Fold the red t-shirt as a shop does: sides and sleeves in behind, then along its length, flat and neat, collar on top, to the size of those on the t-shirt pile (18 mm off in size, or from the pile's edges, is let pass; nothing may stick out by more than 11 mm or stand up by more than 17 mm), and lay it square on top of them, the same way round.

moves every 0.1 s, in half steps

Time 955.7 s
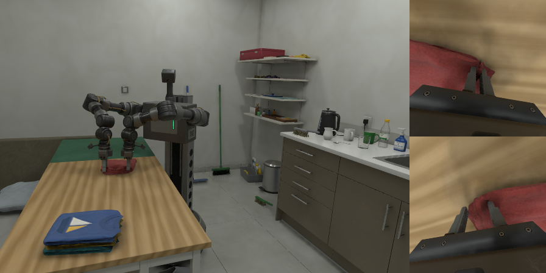C512 R354644642502600493484507598046e320549692 L386645651494600504516504401010e446551639

R501494504512500503500
R501498504514500502500
R499504506514500502500
R502508506514500502500
R502510506511500502500
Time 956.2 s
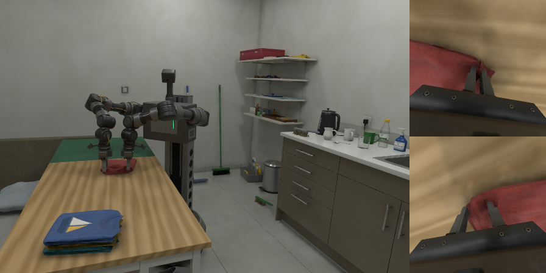C512 R354644643499600504484495599043e326549688 L386645651494600504516504401010e446551639

R502512503508500501500e521502487
R501518502506500501500
R500520500
hold
R498506501
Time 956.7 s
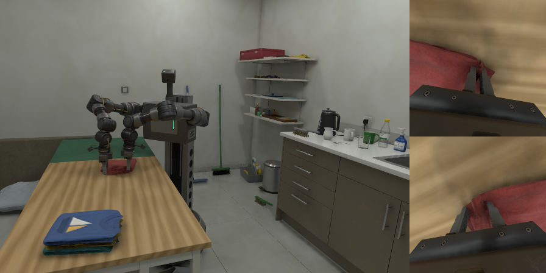C512 R354648643499600509484491598043e329550686 L386645651494600503516504401010e446551639

hold
hold
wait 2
R500504503503500500495
R498504504506500501500
R498504507506500501500
